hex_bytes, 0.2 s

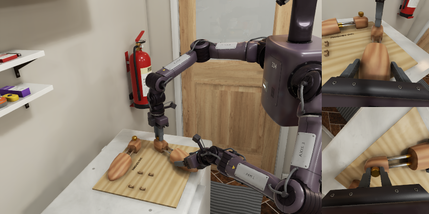R -53 677 1128, 0 100 0, 56 0 -83, 23. L 58 718 994, -56 50 66, 77 0 64, 84. Base. Camera 752, -3 42 91, 100 7 0

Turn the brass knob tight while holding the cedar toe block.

8058038018137F7CFDFF380080080080080080053C800800800
